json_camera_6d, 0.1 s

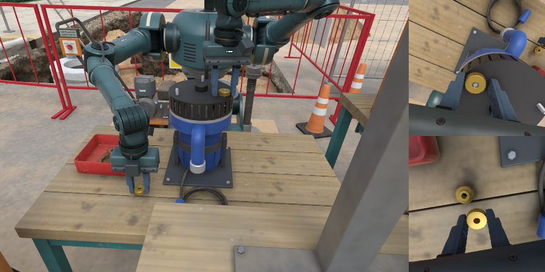R -174 140 699, -4 85 53, 100 2 3, 29. L 51 -119 680, -4 84 53, -99 6 -16, 38. Base. Camera 1260, 3 -85 -53
{"right": {"position": [-0.174, 0.140, 0.699], "rotation": [-0.010, -0.530, 0.848, 0.999, 0.025, 0.027], "gripper": 0.029}, "left": {"position": [0.051, -0.119, 0.680], "rotation": [0.164, 0.532, -0.831, -0.986, 0.055, -0.160], "gripper": 0.038}, "base": [0.000, 0.000, 0.000]}

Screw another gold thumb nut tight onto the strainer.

{"right": {"position": [-0.174, 0.135, 0.696], "rotation": [-0.009, -0.531, 0.847, 0.999, 0.025, 0.026], "gripper": 0.001}, "left": {"position": [0.051, -0.119, 0.680], "rotation": [0.630, 0.433, -0.645, -0.776, 0.311, -0.549], "gripper": 0.039}, "base": [0.000, 0.000, 0.000]}
